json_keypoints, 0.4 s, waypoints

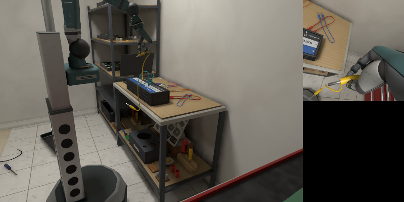R 384 -157 1193, -25 16 -95, 82 -48 -30, 0, tips 9 37 124, 19 57 126, 7 45 63. Base. Camera -190 -1230 1339, 48 80 -35, 86 -51 0
{"arm": {"points": [414.0, -176.4, 1307.8, 375.7, -152.1, 1196.3, 392.2, -161.7, 1190.3], "thumb": [9.4, 36.8, 123.6], "index": [19.1, 57.4, 125.7], "middle": [6.9, 44.9, 62.7]}, "base": [0.0, 0.0, 0.000]}

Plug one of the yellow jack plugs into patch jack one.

{"arm": {"points": [409.4, -128.5, 1300.6, 358.5, -122.8, 1191.6, 376.8, -127.6, 1184.7], "thumb": [18.7, 57.8, 115.7], "index": [20.1, 36.4, 116.7], "middle": [6.8, 45.0, 62.7]}, "base": [-0.1, 0.0, 0.001]}
